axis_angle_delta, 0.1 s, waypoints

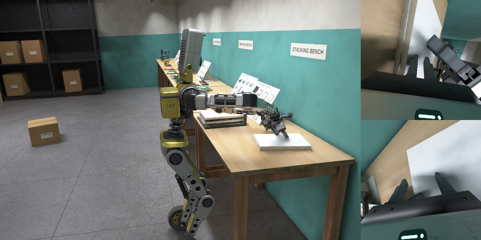R 652 -99 61, 57 25 -78, -13 -91 -39, 71. L 613 -71 50, 21 -83 -51, -9 -53 84, 16. Base. Camera -163 -1706 700, 9 95 -30, 99 -10 -4

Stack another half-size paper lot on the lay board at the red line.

right position: -0.2 -0.5 -0.8; rotation: 0.16 0.99 -0.04 1.5; gripper: 8.1
left position: 0.3 -0.1 -0.1; rotation: 0.44 0.76 0.48 0.3; gripper: 0.0
